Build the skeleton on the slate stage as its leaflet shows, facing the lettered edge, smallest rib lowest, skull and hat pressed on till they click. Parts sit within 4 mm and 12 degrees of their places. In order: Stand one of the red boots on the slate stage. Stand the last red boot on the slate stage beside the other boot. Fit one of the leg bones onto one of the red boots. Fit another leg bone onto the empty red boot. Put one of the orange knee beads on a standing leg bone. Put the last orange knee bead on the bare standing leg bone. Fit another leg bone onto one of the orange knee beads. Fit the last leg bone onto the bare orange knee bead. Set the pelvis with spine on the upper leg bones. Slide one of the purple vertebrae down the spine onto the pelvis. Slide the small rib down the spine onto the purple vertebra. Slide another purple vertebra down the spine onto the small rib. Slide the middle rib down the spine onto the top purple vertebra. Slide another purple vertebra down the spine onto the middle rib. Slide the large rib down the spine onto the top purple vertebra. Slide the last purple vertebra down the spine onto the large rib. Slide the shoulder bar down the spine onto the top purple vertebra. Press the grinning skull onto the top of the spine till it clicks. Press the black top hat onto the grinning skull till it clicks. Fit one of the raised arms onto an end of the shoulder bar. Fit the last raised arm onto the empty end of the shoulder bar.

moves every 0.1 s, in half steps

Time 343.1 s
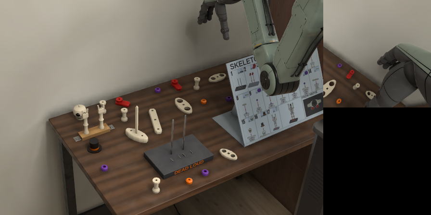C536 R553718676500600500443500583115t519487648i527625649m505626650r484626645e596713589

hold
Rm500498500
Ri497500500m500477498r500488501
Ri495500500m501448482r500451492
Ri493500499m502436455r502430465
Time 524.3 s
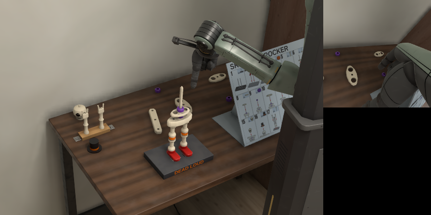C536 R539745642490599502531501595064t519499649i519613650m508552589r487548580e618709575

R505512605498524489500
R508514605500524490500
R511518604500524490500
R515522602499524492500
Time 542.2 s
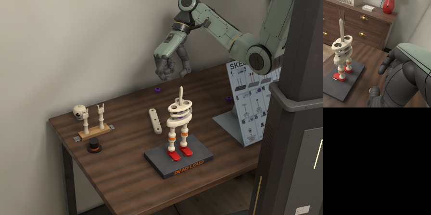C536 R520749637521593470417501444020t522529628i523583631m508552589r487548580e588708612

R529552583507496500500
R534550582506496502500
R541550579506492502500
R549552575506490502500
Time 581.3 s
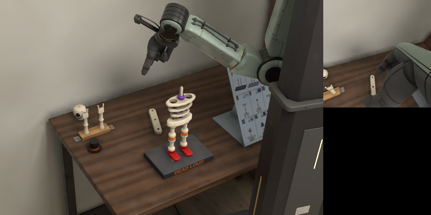C536 R495728624465593494526516595033t520518649i520588650m508552590r487549579e589709599

R472574552503536492500t500510500i500496500
R482582541503536492500t500501500i500496500m500500499r500500499
R492586531504536491500i500499500m500501500r500500501
R499584522504536488500t500501500
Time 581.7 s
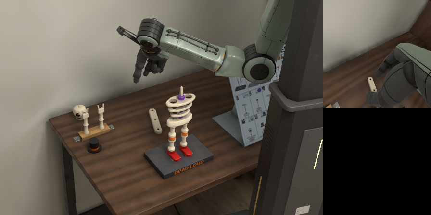C536 R491746635471596504552512585026t520523649i520584650m508552589r487549579e579707600

R506578512503536490500t500502500i500499500m500500501r500500501
R511574505500534490500t500506499i500494499m500500499r500500498
R514568501500534490500t500502500i500499500m500499500r500500499
R517564497498534489500t500503500i500498500
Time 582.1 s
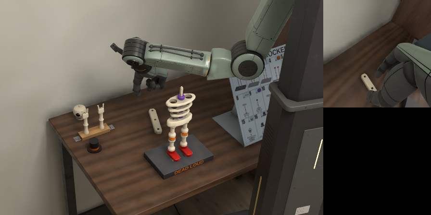C536 R493763637481597512574506567021t520527648i520582649m508552589r487549579e570705601

R518558496497534490500t500500501i500503500m500500501r500500501
R518554496496536492500
R516550495493536492500
R518546493493534492500
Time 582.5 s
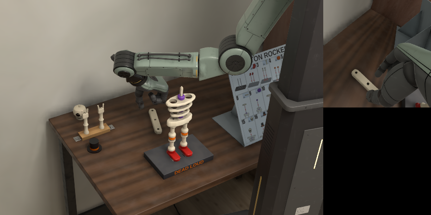C536 R498775636491599513590502544022t520527649i520584650m508552590r487549580e561702603

R518542493494532495500
R515536496494530495500
R512528501495522496500
R506520505496514499500
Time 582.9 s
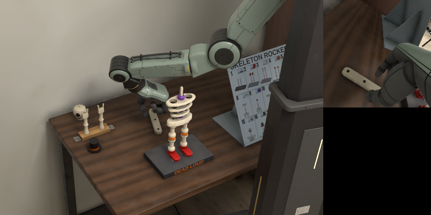C536 R501784635498599511597500524022t520527649i520585650m508552590r487549580e554698606

R505510504
hold
hold
hold
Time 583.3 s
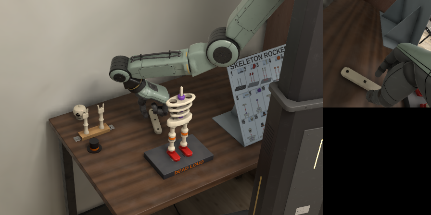C536 R502785635498599510598500521022t520527649i520585650m508552590r487549580e553698606

R502512511
R506522522
R508530523
R507534518
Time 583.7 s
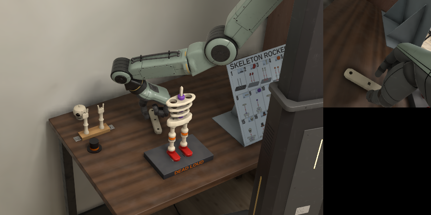C536 R503790639498600509598500521022t520527649i520585650m508552590r487549580e552697608

R505532511
R502524504
R499512502
hold
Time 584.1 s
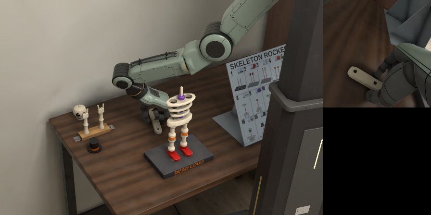C536 R503795640498600510598500521022t520527649i520585650m508552590r487549580e548695609

hold
hold
R503502500t500506499i500499500
Rt500507499i500497500
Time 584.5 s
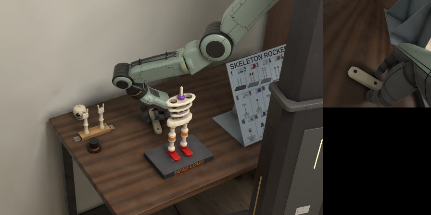C536 R503795640498600510598500521022t520527649i520585650m508552590r487549580e548695609

hold
Rt500504500i500497500
Ri500497500
R500502500t500503500i500497500
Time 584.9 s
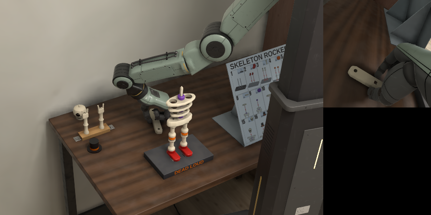C536 R504795640498600510598500521013t520535649i520581650m508552590r487549580e549695609

Rt499503500i500497500
Rt499504500i500497500
Ri500496500
Rt500499500i500499500
Rt500503499i500497499m500500499r500500499
Rt501507498i501493498m500500496r500500496
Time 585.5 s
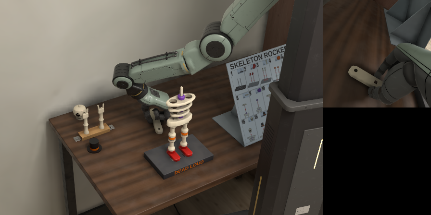C536 R504795640498599510598500521010t519536649i520580650m508552590r487549580e548695609

R500498500t501508498
R500482500500498500500m500500496r500500496
R500464500500494500500m500500496r500500497
R498452499502484501500m500500496r500500497
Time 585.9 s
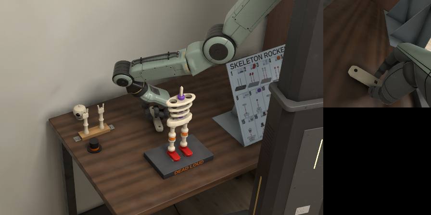C536 R504791640497600509597500523009t520538648i520579650m508553584r487549575e552697608

R498446499503474502500m500500496r500500497
R497442498503468502500m500500496r500501497
R497438498504464501500
R497438498504462501500m500500497r500501497
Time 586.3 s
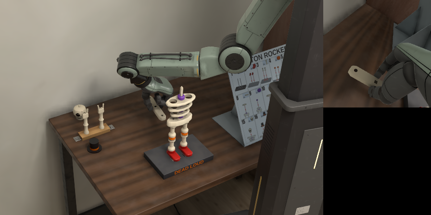C536 R503778640494599510589501545009t520538648i520579650m508553579r487549571e564703604

R494440498503462502500
R494440498503462502500m500501497r500501498
R495440496503462502500
R495440496502464501500r499502499
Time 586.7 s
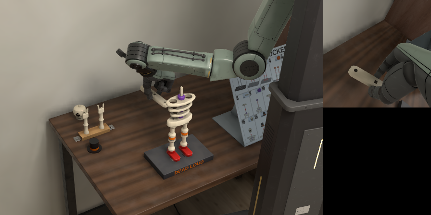C536 R502765639489599509573502569009t520538648i520579650m508553576r487551568e574706602

R495440496502464501500
R495440494503462502500
R497440490502462504500
R498440489500462503500
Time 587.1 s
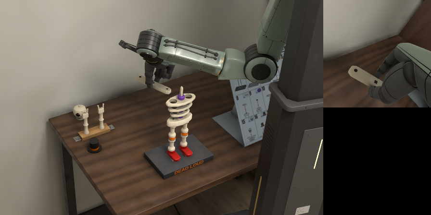C536 R501752638485599507551502586009t520538648i520579650m508554576r486552568e582708600

R501442488502462501500
R502444484502462501500
R504444478502464501500
R509446474500464500500
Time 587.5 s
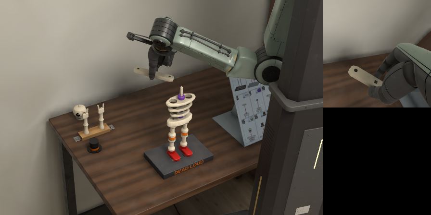C536 R501739634483598503524502597009t520538648i520579650m508554576r486552568e590709600

R512448469500462500500
R517452463500462500500
R519454457500464497500
R523460452500464497500
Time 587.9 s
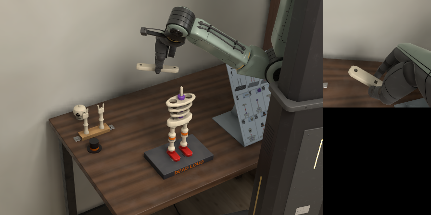C536 R505728625484599498495501600009t520538648i520579650m508554576r486552568e597709599

R526466447500464497500
R532468442501464496500
R537472435501462496500
R543478427501464496500
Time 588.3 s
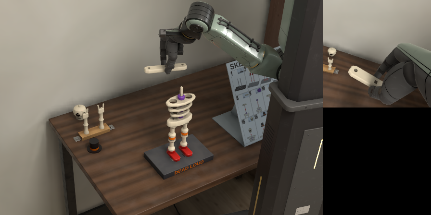C536 R512720612487599495468500595009t520538648i520579650m508554576r486552568e605709600

R547484423501466496500
R543490427500472497500
R538498441500482497500
R524508463500490497500
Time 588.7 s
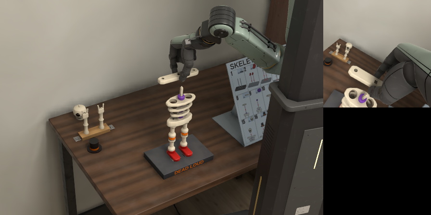C536 R521718597490599495449499586009t520538648i520579650m508554576r486552568e612708605

R511516481498494499500
R503514492
hold
hold
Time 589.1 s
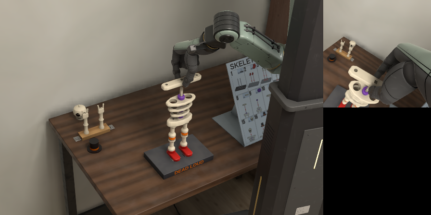C536 R523720595491599494446500584009t520538648i520579650m508554576r486552568e615708607

hold
R500502500
R501504498
R501504498501502498500
